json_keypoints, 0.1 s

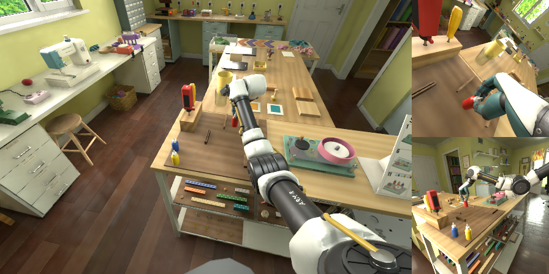R 644 -433 125, 0 0 -100, 95 -30 0, 10, tips 15 32 124, 24 59 125, 6 56 125, -10 41 56, -22 41 51. Base. Head -23 42. Camera 77 -37 617, 67 -28 -69, -39 -92 0
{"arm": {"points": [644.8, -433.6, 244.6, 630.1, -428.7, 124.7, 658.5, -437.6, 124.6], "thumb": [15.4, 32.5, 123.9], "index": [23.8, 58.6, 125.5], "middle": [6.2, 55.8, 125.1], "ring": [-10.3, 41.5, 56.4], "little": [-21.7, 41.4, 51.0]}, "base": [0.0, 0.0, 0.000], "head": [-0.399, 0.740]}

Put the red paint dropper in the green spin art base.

{"arm": {"points": [626.1, -487.2, 244.4, 616.2, -483.9, 124.4, 635.3, -489.9, 124.4], "thumb": [16.4, 45.5, 119.9], "index": [22.5, 51.8, 123.3], "middle": [5.9, 49.9, 122.2], "ring": [-10.1, 43.3, 55.6], "little": [-21.5, 41.9, 50.5]}, "base": [-0.2, 0.0, 0.000]}
